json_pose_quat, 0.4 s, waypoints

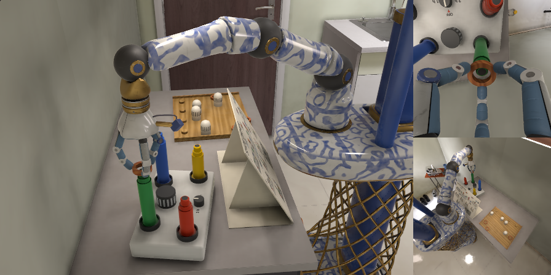R 617 303 1047, 4 1 -100, 66 75 4, 41, tips 0 -29 146, 25 14 146, -25 14 146. Base. Camera 494 1039 1552, -4 -86 -51, -100 6 -3
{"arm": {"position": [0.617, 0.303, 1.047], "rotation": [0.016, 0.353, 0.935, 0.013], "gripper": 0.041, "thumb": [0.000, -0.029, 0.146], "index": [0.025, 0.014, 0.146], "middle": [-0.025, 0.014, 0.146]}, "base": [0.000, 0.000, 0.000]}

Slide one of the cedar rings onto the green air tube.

{"arm": {"position": [0.618, 0.304, 1.023], "rotation": [0.012, 0.354, 0.935, 0.014], "gripper": 0.027, "thumb": [0.000, -0.020, 0.142], "index": [0.012, 0.007, 0.141], "middle": [-0.012, 0.008, 0.141]}}
